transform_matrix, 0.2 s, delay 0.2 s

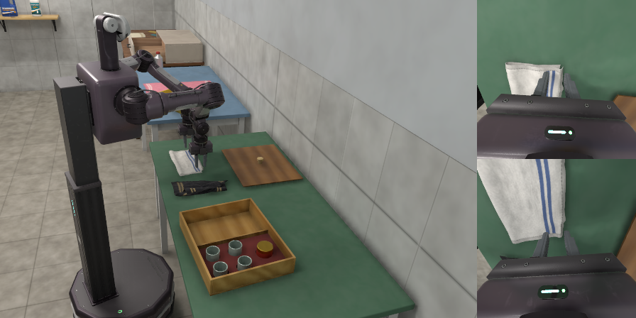R 449 -17 39, 0 0 -100, 98 -21 0, 30. L 498 205 41, 0 0 -100, 98 -22 0, 30. Base. Camera -382 -1552 1027, 50 72 -48, 84 -55 5
right matrix: 0.215 0.977 -0.002 0.449 0.977 -0.215 0.002 -0.017 0.002 -0.002 -1.000 0.039; gripper: 0.030
left matrix: 0.216 0.976 0.004 0.498 0.976 -0.216 -0.002 0.205 -0.001 0.005 -1.000 0.041; gripper: 0.030
base: 0.000 0.000 0.000

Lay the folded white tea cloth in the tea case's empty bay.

right matrix: 0.215 0.977 -0.002 0.400 0.977 -0.215 0.002 -0.007 0.002 -0.002 -1.000 0.083; gripper: 0.038
left matrix: 0.216 0.976 0.006 0.449 0.976 -0.216 0.006 0.214 0.007 0.005 -1.000 0.085; gripper: 0.038
